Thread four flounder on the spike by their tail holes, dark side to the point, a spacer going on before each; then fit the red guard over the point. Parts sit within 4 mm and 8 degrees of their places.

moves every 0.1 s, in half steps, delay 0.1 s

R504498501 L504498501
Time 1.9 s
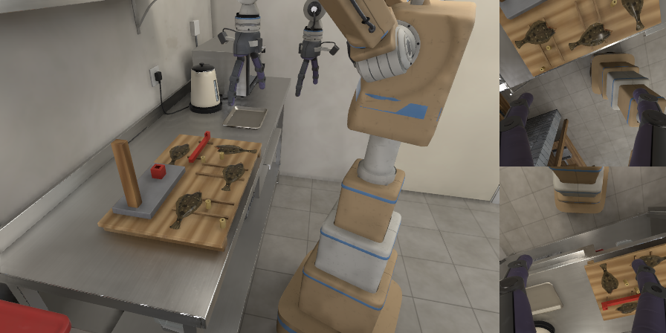C534 R550581505500600500447500415126t500426646i500574647e583503546 L500566444500600500553500585126t500575646i500426647e525487395

B500501503
B502504509
B504507519
B505511528
B506515537
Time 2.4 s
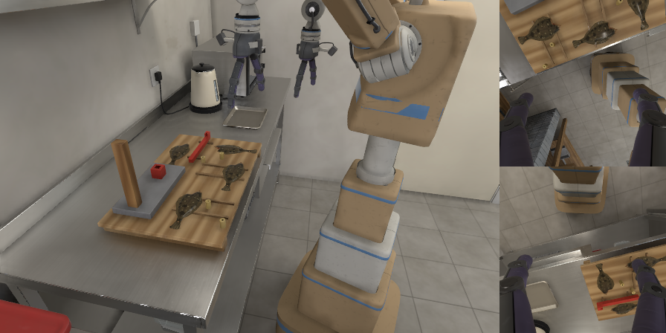C534 R548581502500600500449500414126t500426646i500574647e579503544 L500566440500600500550500586126t500575646i500426647e525487391

L503496497 B508518545
L504496498 B510521554
B510524560
B511527567
B512529573
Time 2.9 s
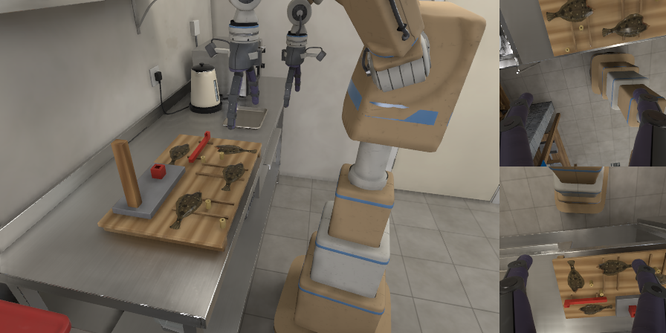C534 R535581483500600500466500406126t500426646i500574647e559503530 L499566413500600500534500594126t500575646i500426647e533487370

B513531577
B513532579
B513533582
B513532582
B513532581
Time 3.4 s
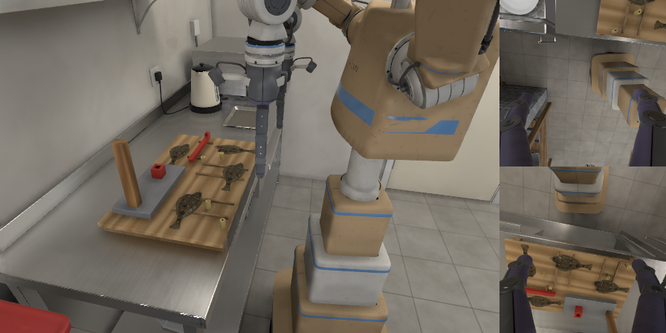C534 R521581444500600500497500400126t500426646i500574647e532503500 L509566366500600500503500600126t500575646i500426647e553487339

B513532579
B513531576
B512529573
B511527568
B511524562
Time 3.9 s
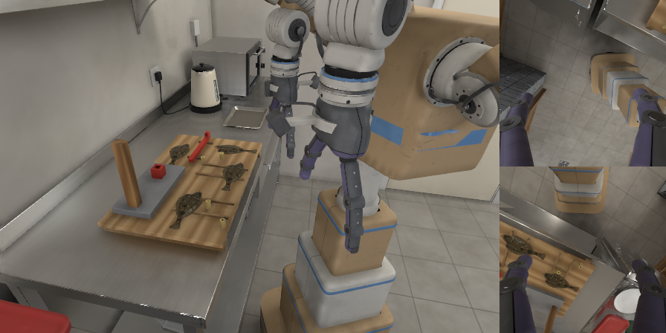C534 R520581411500600500523500403126t500426646i500574647e514503464 L529566333500600500477500597126t500575646i500426647e581487316

B510522556
B508519548
B507516539
B505512531
B504509522
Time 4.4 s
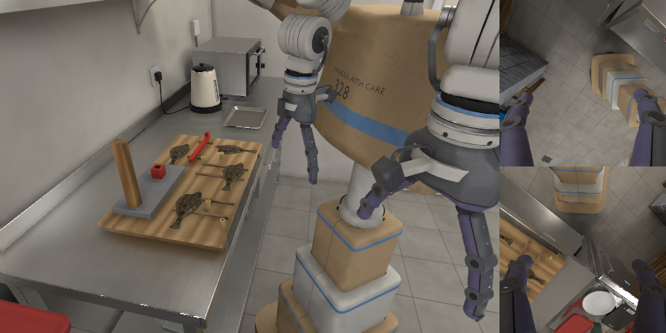C534 R525581385500600500543500410126t500426646i500574647e508503437 L550566310500600500457500590126t500575646i500426647e603487305

B502504511
hold
hold
hold
hold
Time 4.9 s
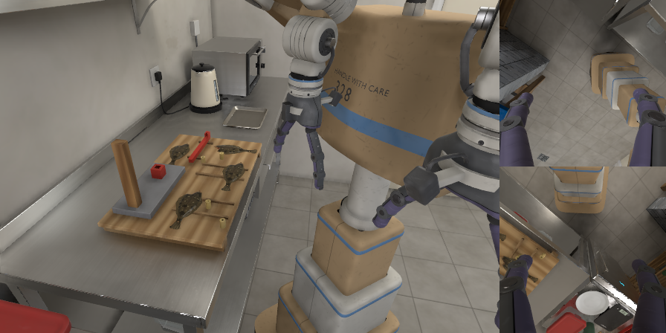C534 R526581382500600500546500411126t500426646i500574647e507503431 L553566308500600500454500589126t500575646i500426647e608487303

hold
hold
hold
hold
hold
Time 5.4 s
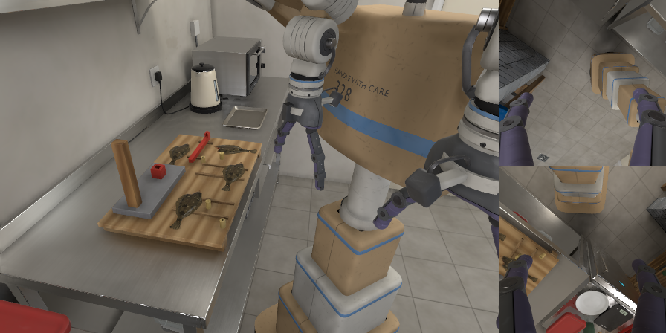C534 R526581381500600500546500411126t500426646i500574647e508503431 L553566307500600500454500589126t500575646i500426647e608487303

hold
hold
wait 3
R497502506500498500500t500510500i500490500
R492506509500496500500t500512500i500488500e497496506
R485512514500490500500t500511500i500489500e493492510
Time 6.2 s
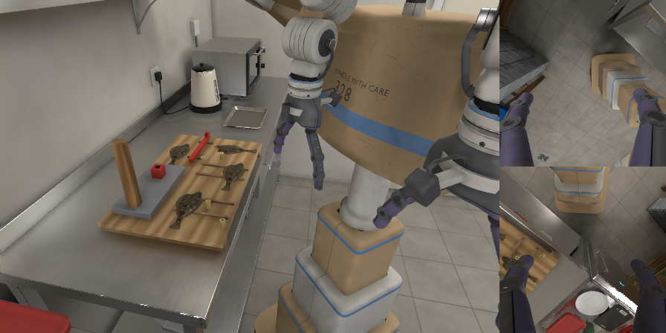C534 R526582382500600500546500411126t500427646i500572647e507503431 L553566307500600500454500589126t500575646i500426647e608487303

R478518515500484500500t500508499i500490499e489492515
R473526518500478500500t500506500i500489500e487496515
R467530522500476500500t500506500i500489500e481502518
R464530522499476499500t500506500i500488500
R463532523499476499500t500507500i500489497
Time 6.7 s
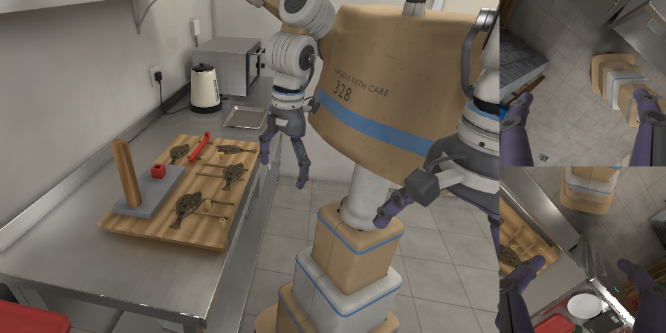C534 R518589386500600501561500421092t500443646i500552647e504502435 L553566307500600500454500589126t500575646i500426647e608487303

R463534523500478500500t500507500i500489493
R464532522499480501500t500508500i500488487
R466532520499482501500t500508498i500488486
R467532522500482500500t500508495i500489490
R466532523500482500500t500508492i500489495
